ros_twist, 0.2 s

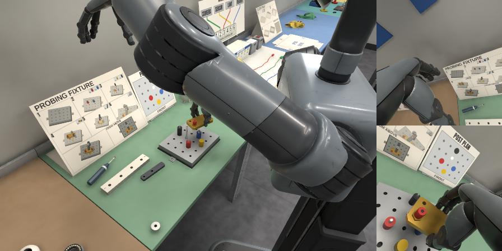R 363 -318 134, 0 -2 -100, 74 -67 1, 52, tips 16 11 124, 27 79 124, 6 79 124, -13 42 57. L 601 -83 533, 0 0 -100, -100 0 0, 96, tips 17 13 122, 29 -106 123, 6 -107 125, -18 -107 121. Base. Camera 253 535 783, 14 -77 -63, -97 -22 4

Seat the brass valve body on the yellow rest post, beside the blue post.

right_twist: {linear: {x: -0.004, y: 0.047, z: 0.021}, angular: {x: -0.01, y: 0.00, z: 0.39}}
right_gripper: {position: 0.037}
right_thumb: {thumb_x: 0.000, thumb_y: 0.000, thumb_z: 0.000}
right_index: {index_x: 0.000, index_y: 0.000, index_z: 0.000}
right_middle: {middle_x: 0.000, middle_y: 0.000, middle_z: 0.000}
right_ring: {ring_x: 0.000, ring_y: 0.000, ring_z: 0.000}
left_twist: {linear: {x: 0.000, y: 0.000, z: 0.000}, angular: {x: 0.00, y: 0.00, z: 0.00}}
left_gripper: {position: 0.096}
left_thumb: {thumb_x: 0.000, thumb_y: 0.000, thumb_z: 0.000}
left_index: {index_x: 0.000, index_y: 0.000, index_z: 0.000}
left_middle: {middle_x: 0.000, middle_y: 0.000, middle_z: 0.000}
left_ring: {ring_x: 0.000, ring_y: 0.000, ring_z: 0.000}
cmd_vel: {linear: {x: 0.000, y: 0.000}, angular: {z: 0.00}}
